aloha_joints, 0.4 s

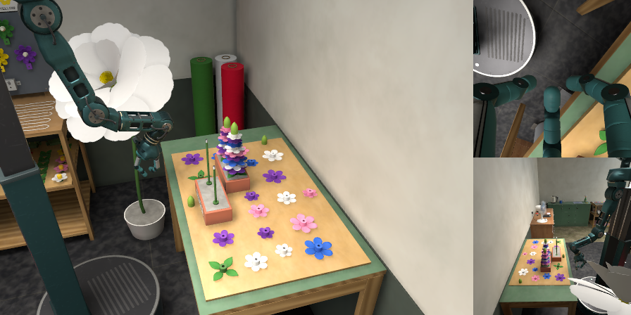R joints 6 8 66 12 -111 12, 340 2 797, 3 6 -100, 94 -33 1, 31, tips 0 -31 153, 25 15 152, 10 -6 134. Torso joints 836. Base. Camera -163 -1266 1731, 50 67 -55, 80 -60 -1
[0.113, 0.135, 1.147, 0.210, -1.940, 0.211, 0.21, 0.000, -0.031, 0.153, 0.025, 0.015, 0.152, 0.010, -0.006, 0.134, 0.836, 0.000, 0.000, 0.000]

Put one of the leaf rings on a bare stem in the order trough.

[0.400, 0.109, 1.163, 0.449, -1.833, 0.284, 0.26, 0.000, -0.032, 0.153, 0.026, 0.014, 0.152, 0.019, -0.011, 0.119, 0.836, 0.000, 0.000, 0.000]
